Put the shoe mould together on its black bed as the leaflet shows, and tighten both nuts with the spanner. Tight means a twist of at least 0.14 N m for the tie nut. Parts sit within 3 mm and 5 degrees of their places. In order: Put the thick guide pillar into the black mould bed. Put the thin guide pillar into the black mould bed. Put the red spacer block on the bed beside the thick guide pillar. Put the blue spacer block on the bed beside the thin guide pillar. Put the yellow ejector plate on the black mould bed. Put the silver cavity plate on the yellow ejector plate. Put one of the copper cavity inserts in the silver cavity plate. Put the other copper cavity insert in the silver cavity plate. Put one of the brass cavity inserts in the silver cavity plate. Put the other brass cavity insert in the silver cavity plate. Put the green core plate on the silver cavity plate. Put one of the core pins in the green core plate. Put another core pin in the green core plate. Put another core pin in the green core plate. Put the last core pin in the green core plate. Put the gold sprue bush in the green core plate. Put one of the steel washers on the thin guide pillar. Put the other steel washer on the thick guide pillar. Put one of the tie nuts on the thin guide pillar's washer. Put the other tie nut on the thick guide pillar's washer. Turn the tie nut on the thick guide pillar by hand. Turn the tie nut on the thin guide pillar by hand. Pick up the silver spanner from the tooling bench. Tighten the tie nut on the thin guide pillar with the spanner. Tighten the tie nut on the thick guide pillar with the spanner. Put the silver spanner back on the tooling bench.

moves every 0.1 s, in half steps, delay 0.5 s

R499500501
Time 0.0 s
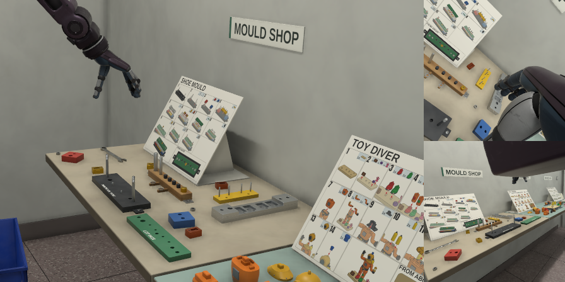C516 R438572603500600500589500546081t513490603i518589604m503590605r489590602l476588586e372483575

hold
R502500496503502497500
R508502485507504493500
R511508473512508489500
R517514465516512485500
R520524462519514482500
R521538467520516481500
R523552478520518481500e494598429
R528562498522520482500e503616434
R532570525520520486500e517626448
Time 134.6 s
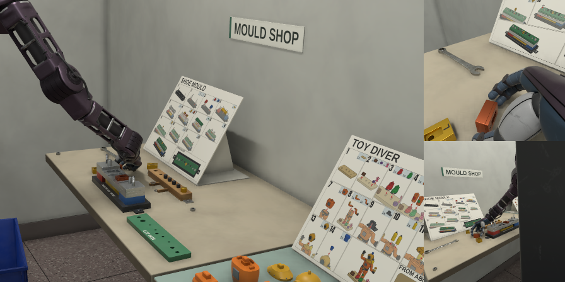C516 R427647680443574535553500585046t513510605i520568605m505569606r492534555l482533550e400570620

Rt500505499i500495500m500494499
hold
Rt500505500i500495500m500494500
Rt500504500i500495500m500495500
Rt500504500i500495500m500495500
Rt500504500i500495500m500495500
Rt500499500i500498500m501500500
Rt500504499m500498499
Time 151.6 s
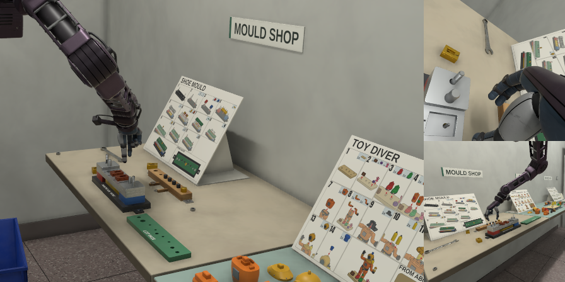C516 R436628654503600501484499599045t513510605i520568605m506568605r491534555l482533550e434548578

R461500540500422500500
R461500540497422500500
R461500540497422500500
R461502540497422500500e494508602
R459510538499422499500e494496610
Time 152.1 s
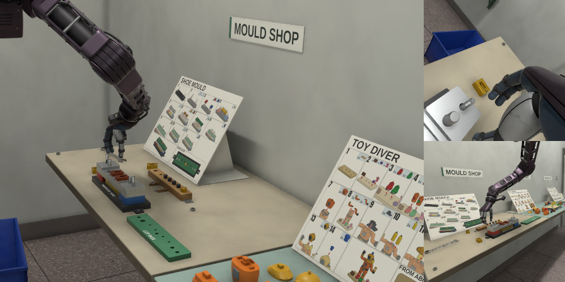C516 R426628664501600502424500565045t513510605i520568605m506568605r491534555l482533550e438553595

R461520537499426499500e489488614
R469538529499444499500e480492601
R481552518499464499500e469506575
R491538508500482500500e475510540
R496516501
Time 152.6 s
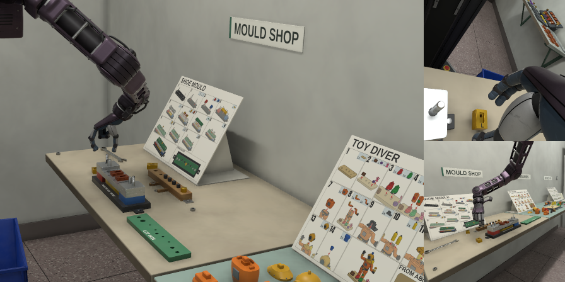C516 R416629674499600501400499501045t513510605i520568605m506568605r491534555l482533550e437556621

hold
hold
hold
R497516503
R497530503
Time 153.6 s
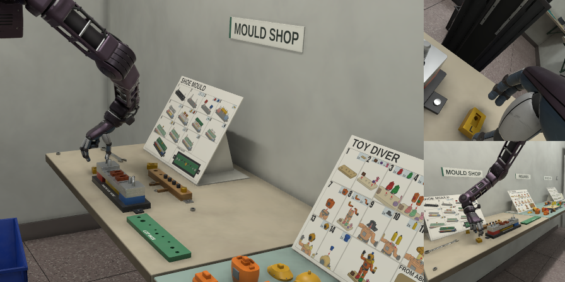C516 R411640679499600500407499464045t513510605i520568605m506568605r491534555l482533550e430558639

hold
hold
Rt500505500i500495500m500495500
hold
Rt500505500i500495500m500495500
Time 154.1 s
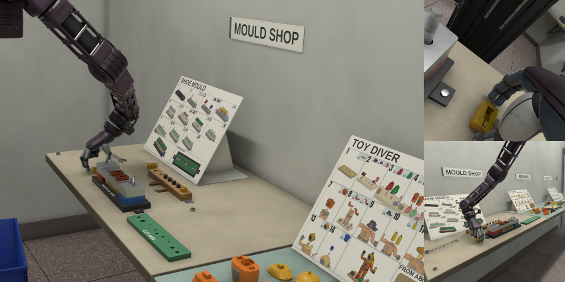C516 R410647679499600500407499464045t513510605i520568605m506568605r491534555l482533550e425560642

Rt500504500i500495500m500495500
Rt500504500i500495500m500494500
Rt499504500i500495500m500494500
Rt500501500i500499500m500499500
Rt500506499i500498500m500498499l501500499
Rt501511498i500497499m499496498r500500498l501500498
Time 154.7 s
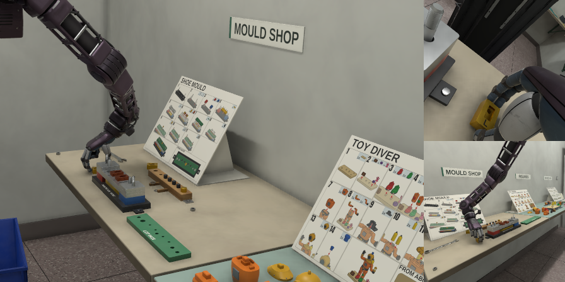C516 R411647679500600500407500464036t513515605i520563605m506563605r491534555l482533550e425560641

hold
R497498500t501511498i499494499m500494498r500500498l501500498
R497482500501502499500r500500498l501500498
R497462494501508499500r500500498
R498446480500528500500r500500498l500500498
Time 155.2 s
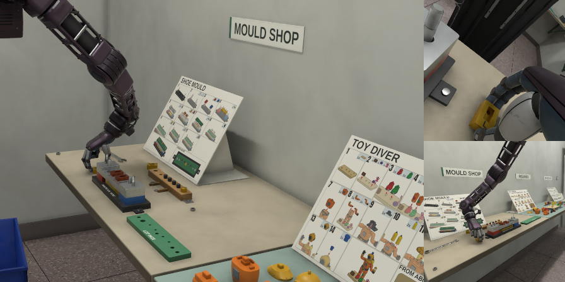C516 R411647679500600500407500464031t513516605i520560606m506560606r491534555l482533550e425560641

R497440465500548500500e562470409
R496446455500564500500i500495499r500500498l500500498e556470390
R493458449499574501500e540472382
R493466446500578503500e526474382
R495470447500578500500r500501498l500501498
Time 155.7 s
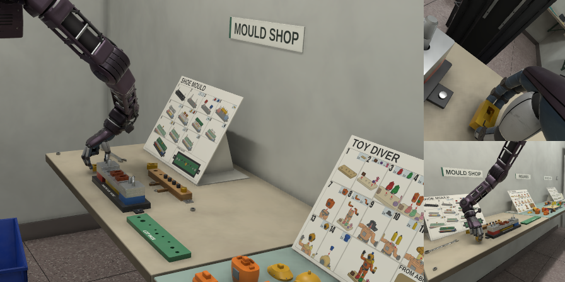C516 R410642678500600501405500468030t513517605i520560606m506559605r492534552l483533547e432558634

R496472449500578500500
R497470450500578500500
R500470456500576503500
R504470461500578503500r500501499l500501499
R508472468499578501500
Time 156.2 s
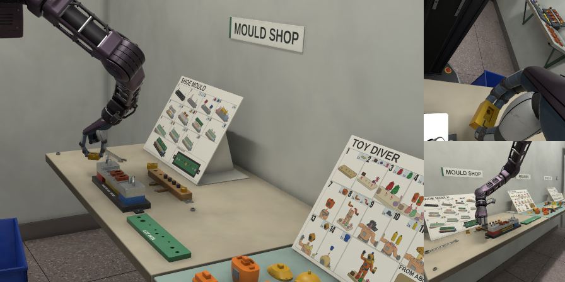C516 R410631666501600500404501529030t513517605i520559606m506559605r492534550l482533545e442550605

R511472471500578500500
R516472476500578500500
R522472479500578500500
R526472484500578500500
R530472488499578499500
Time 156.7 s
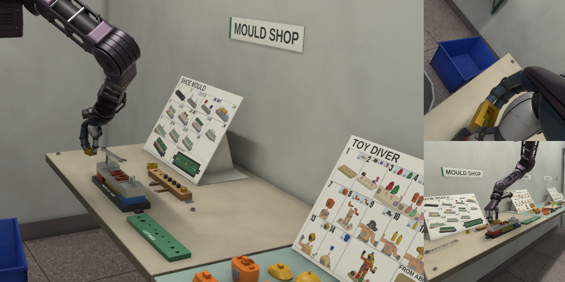C516 R411623654500600500445500583030t513517605i520559606m506559605r492535547l482535543e438543580

R534476493499578499500
R537480495499578499500
R535490497500580500500
R535506497500578500500
R533540497499572499500
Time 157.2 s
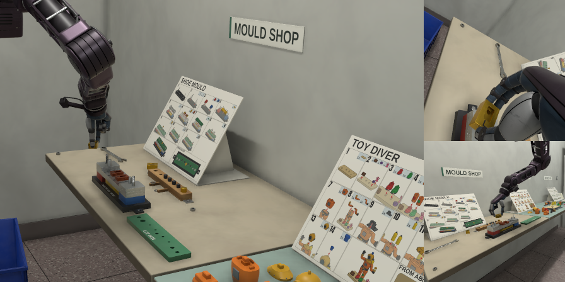C516 R416616648499600500511500599030t513517605i520559606m506559605r492536547l482535542e426545565

R528572498497564500500
R516586499497542500500
R506582500499520499500e465540527
R500552503
R500518503500502500500
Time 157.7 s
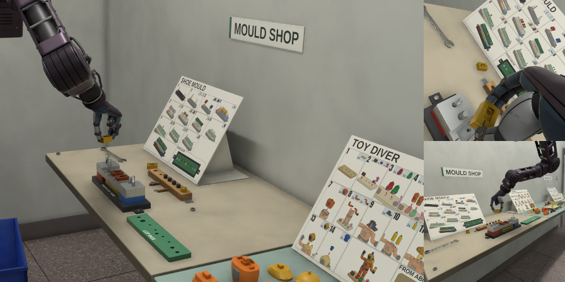C516 R425613646499600501572500570030t513517605i520559606m506559605r492536547l482535542e412556564

R499502501
hold
hold
Re517494503
R498500504e545482507
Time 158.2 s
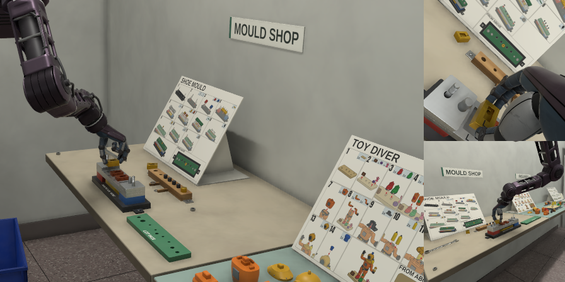C516 R429630646500600500587500549030t513517605i520559606m506559605r492536547l482535542e404565569

Re565472510
Re569470515
R500498500499500501500e565470519
Re559470522
Re556472524
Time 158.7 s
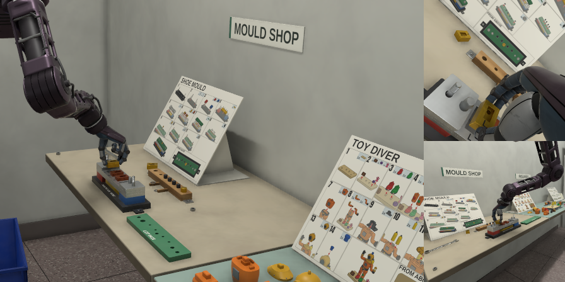C516 R428630646500600500587500549030t513517605i520559606m506559605r492536547l482535542e408564570

Re553474527
Re549474528
Re543474531
Re541474532
R499500501e540476537
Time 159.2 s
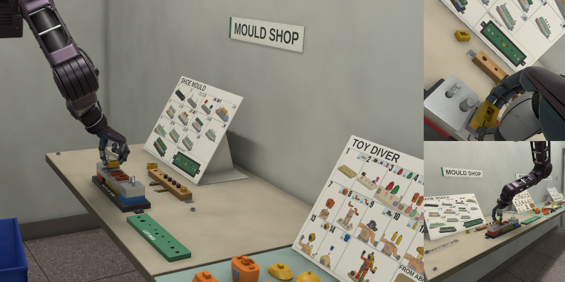C516 R428630646500600500587500549030t513517605i520559606m506559605r492536547l482535542e424557575

Re537476537
Re534476539
Re531478539
hold
hold
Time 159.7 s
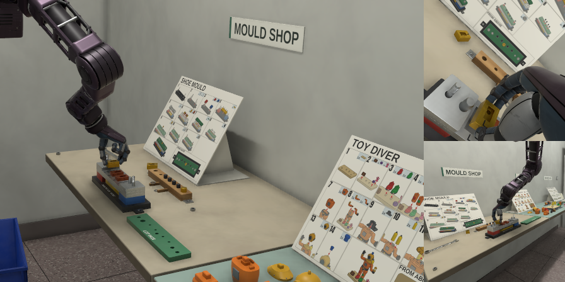C516 R429630646500600500587500549030t513517605i520559606m506559605r492536547l482535542e435550583

hold
R502506496511500514500t502510498i499494498m499495499
R506514495519502526500
R506516495516502520500
R501512499e500496497
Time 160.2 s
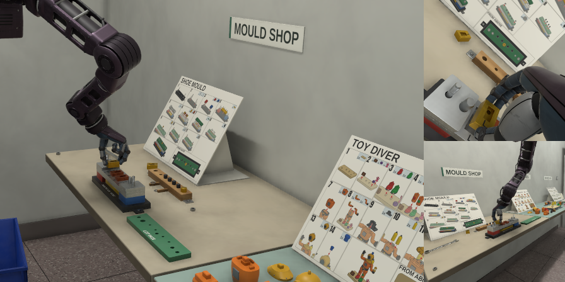C516 R429631646499600500587500549030t513517605i520559606m506559605r492536547l482535542e441547590

R499508501501500501500
R497504503
R499502501497500497500t500511498i500495499m500496499
R499500501496500493500
R499502501495498489500
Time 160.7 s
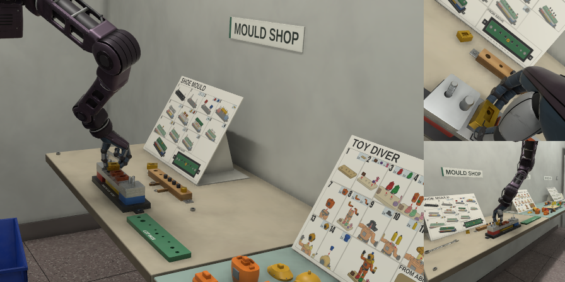C516 R429633645487599510587507548030t514517605i520559605m505559605r492536547l482535542e441544586

R497502503492498486500
R494504503493500487500
R494504503497500491500
R497504503499500496500
hold
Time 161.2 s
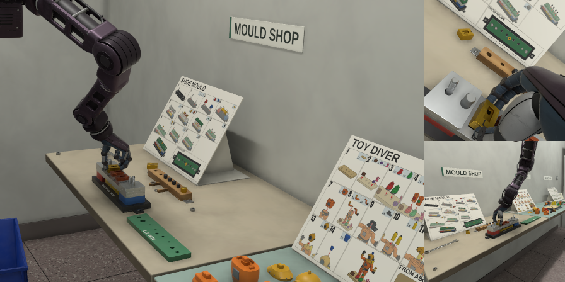C516 R429634645490599508587505548030t514517605i520559605m505559606r492536547l482535542e440545588

R499502501
hold
hold
Rt500505500i500497500m500498500
Rt500501500i500499500m500500501
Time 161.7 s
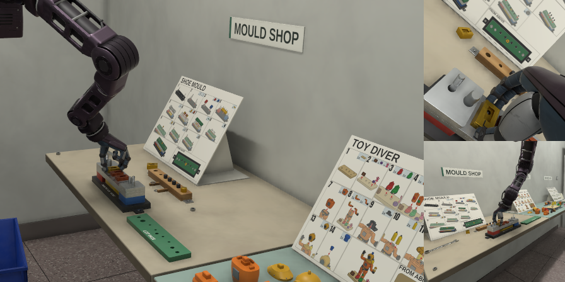C516 R429635645498600504587500549030t513517605i520559605m505559605r492536547l482535542e439548590

Rt500498500i500502500m500502500
Rt500496500i500505500m500505500
Rt500493500i500509500m500511500r500500501l500499501
Rt500493499m500511500r500497503l500498504
Rm500510500r500498505l500499503
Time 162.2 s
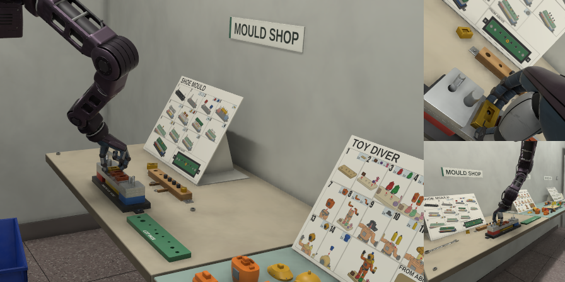C516 R429635645498600504587500549031t513516605i520559605m505559605r492536547l482535542e439548590

Rt500499500i500501500m500507500r500499503l501498503
R500488503t500501500m500502500r500500502l501499504
R498464504t500502500m500497500r500500502
R506444521500506500500
R522436553499514499500r500500502e523478525
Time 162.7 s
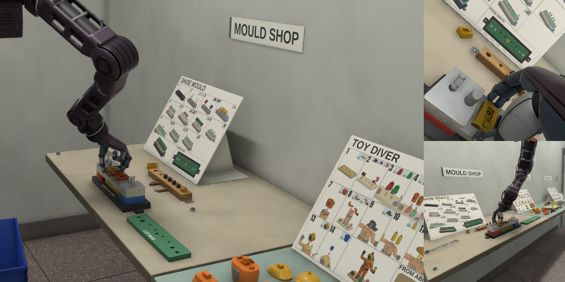C516 R429635645498600504587500549047t513509604i520568605m505568605r492534549l482534545e439548590

R537450583497522500500r500500502l500500501e522494562
R548478609496526498500e514512588
R553502620496530498500e502524605
R553516623496532498500r500500501e491528613
R552526619497530500500e478528617
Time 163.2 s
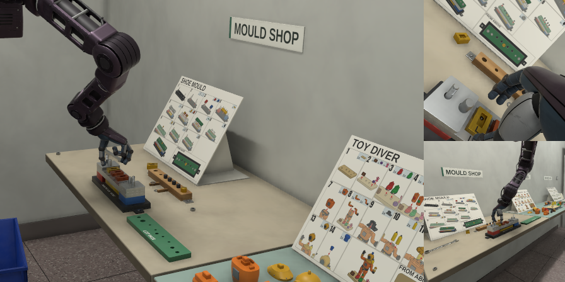C516 R430627648498600504589500546047t513509604i520568605m505570605r492534553l482532549e442545591

R552536619497530500500e465530621
R542550598497526500500e454530609
R528562565499516499500
R515554533500508497500
R505528511
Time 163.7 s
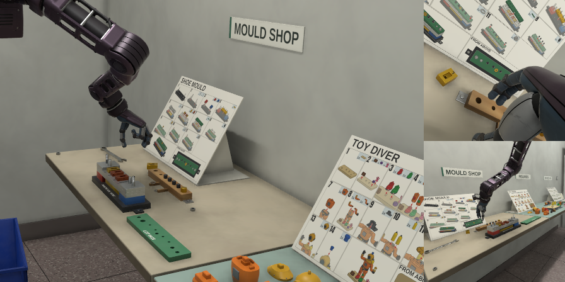C516 R444625677499600501597500522046t513510604i520568605m505569605r492533555l482532550e442550618

hold
hold
hold
R497516497
R499530496500500497500
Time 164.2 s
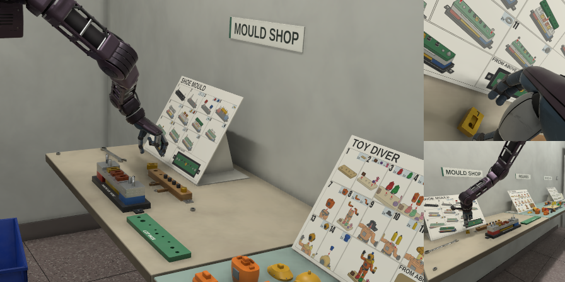C516 R452638695499600499600501506046t513510604i520568605m505569605r492533555l482532550e432556637

R499534496
R497530497
R497524500
R497518500
hold
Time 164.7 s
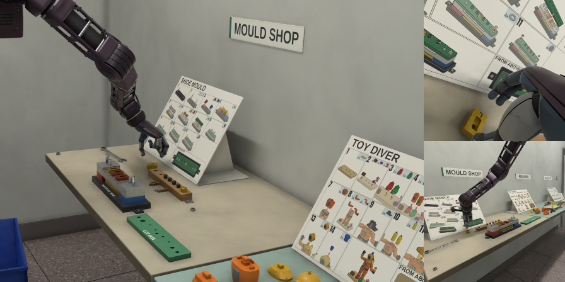C516 R452640695500600500600500506046t513510604i520568605m505569605r492533555l482532550e430558638

hold
hold
hold
Rt500505500i500495500m500495500
hold
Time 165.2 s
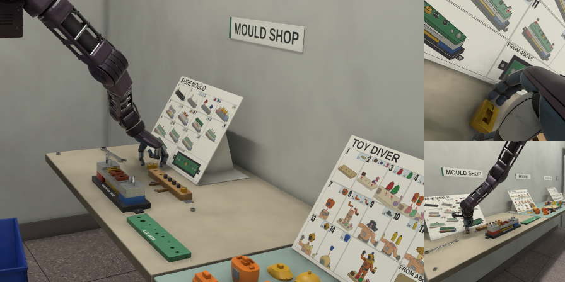C516 R452647694500600500600500506046t513510604i520568605m505569605r492533555l482532550e426561640

Rt499505500i500495500m500495500
Rt499504500i500495500m500495500
Rt500504500i500495500m500496500
Ri500495500m500496500
Rt500499500i500499500m500495500
Rm500498500
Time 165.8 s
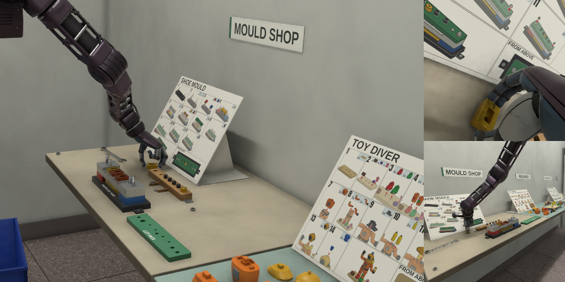C516 R452647694501600500600499506037t513514604i520564605m505564605r492533555l482532550e426561640

Rt500505499i499497499
Rt501511499i499495499m500499499r500500498l500501498
R497498500500498500500m500498499l501500498
R499484496500492500500i500495499m500497499r500500497l501500498
R499468490500484500500i500494499m500496499l501500498
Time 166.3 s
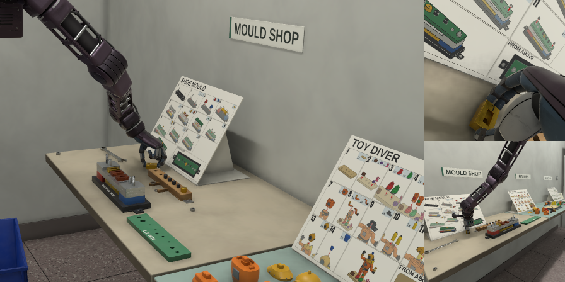C516 R452647694501600500600499506033t512514604i520560606m505559605r492533555l482532550e426561640

R496466476500464500500r500500498e553472445
R491474462500444500500i499494499r500500498l500500498e557466430
R490480449500430500500e555462418
R489482444500424500500r500500498l500500498e549458415
R489482444500420500500e543454421
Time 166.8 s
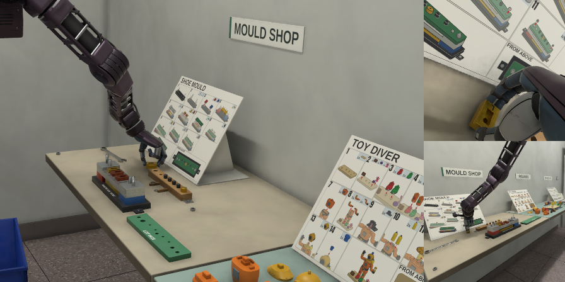C516 R452644693500600500599500512030t513517605i520560605m505560605r492533553l483533547e430559636

R489482444499420501500r500500498l500501498e536452428
R490480443499420501500e530452436
R489482444501420501500e524454444
R489482444501418501500r499501499l500501499
R490482443500418500500
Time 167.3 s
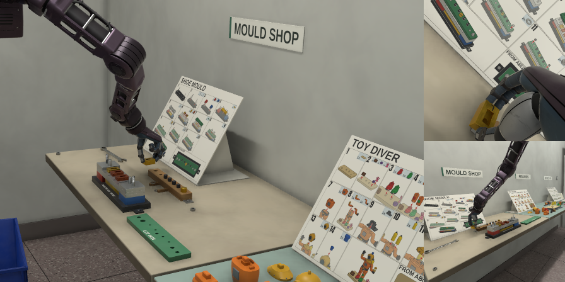C516 R451639681501600500575499566030t513517605i520559605m505560605r492533550l483533545e443549616

R492482445500420500500
R492482445499420501500
R492482445499420501500r500501499l500501500
R492482445500420500500
R492484445500420500500
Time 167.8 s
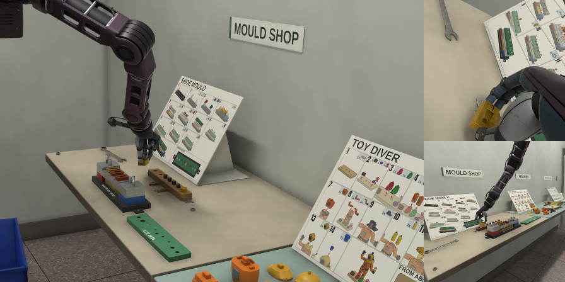C516 R448634666501600501512499599030t513517605i520559605m505560605r492534548l482534543e448538602

R493482446499420499500
R492482445497420500500
R492482447499420501500
R492482447500420500500e503494503
R493482446500420500500e501494499
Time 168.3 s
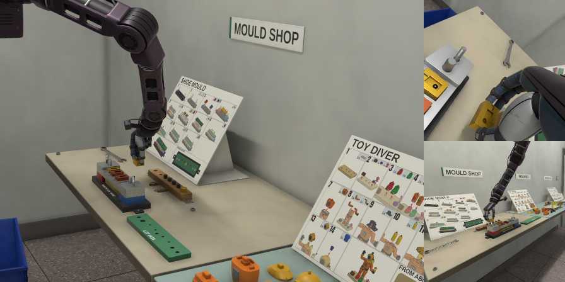C516 R446630652500600501444499583030t513517605i520559605m505560605r492535547l482535543e450531599

R492482445499420499500e503494500
R490484446499418499500e503494500
R490490446499418499500e503496503
R492502450497422500500e499506501
R494526462497440500500
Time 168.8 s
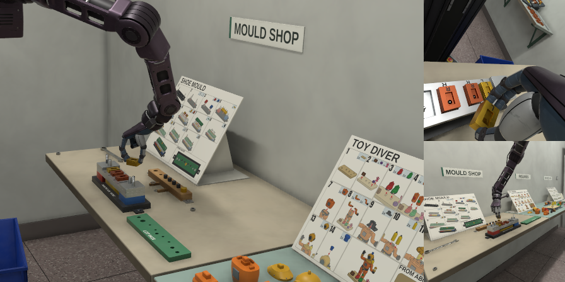C516 R444625637500600501403499525030t513517605i520559605m505560605r492535547l482535543e452528599

R495546474500460500500
R498536489500480500500
R497514497
hold
hold
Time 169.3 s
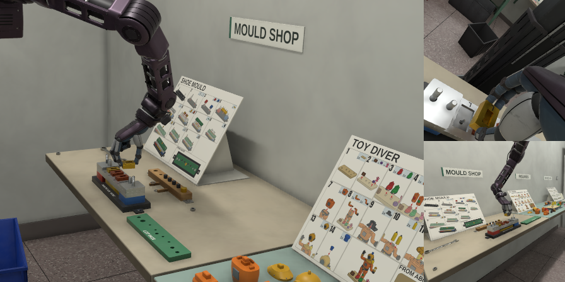C516 R442626624500600500409500459030t513517605i520559605m505560605r492535547l482535543e452529599

hold
hold
R497506503505504509500
R496512504509506516500
R497514503508504514500
R499512501
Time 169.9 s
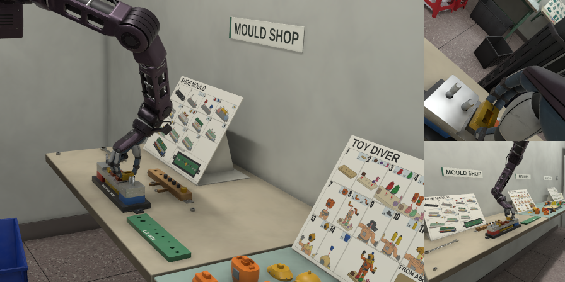C516 R442630622499600500413499451030t513517605i520559605m505560605r492535547l482535543e451532602

hold
R499502501499500499500
R500502500497500494500
R500502500495500491500
R499500501495500489500t500509498r500501500
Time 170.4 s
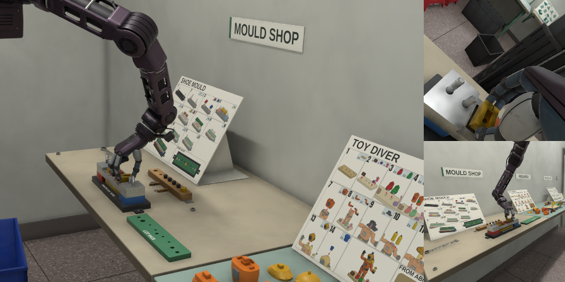C516 R441633622491599505412494453030t513517605i520559605m505560605r492535547l482535543e449536602

R494502503493498487500
R494504503495500489500
R494504503496500493500
R496502501499500496500
hold
